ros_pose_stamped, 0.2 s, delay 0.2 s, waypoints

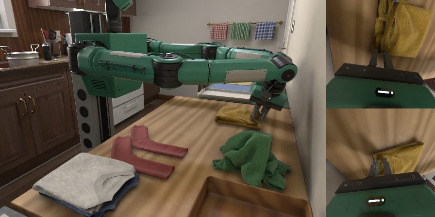R 753 -71 42, -26 21 -94, -97 -2 26, 16. L 752 66 40, -26 -21 -94, -96 3 26, 18. Base. Camera 775 -951 352, -41 86 -32, 90 43 -1
right_pose: {position: {x: 0.7526, y: -0.0714, z: 0.0420}, orientation: {x: 0.695, y: -0.699, z: -0.169, w: 0.018}}
right_gripper: {position: 0.0160}
left_pose: {position: {x: 0.7523, y: 0.0657, z: 0.0397}, orientation: {x: 0.697, y: -0.697, z: -0.020, w: 0.168}}
left_gripper: {position: 0.0182}
base: {forward: 0.0000, left: 0.0000, turn_left: 0.000}

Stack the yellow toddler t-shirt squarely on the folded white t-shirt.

right_pose: {position: {x: 0.7609, y: -0.0712, z: 0.0419}, orientation: {x: 0.694, y: -0.702, z: -0.157, w: 0.008}}
right_gripper: {position: 0.0190}
left_pose: {position: {x: 0.7615, y: 0.0658, z: 0.0386}, orientation: {x: 0.701, y: -0.697, z: -0.010, w: 0.153}}
base: {forward: -0.0003, left: 0.0006, turn_left: 0.001}
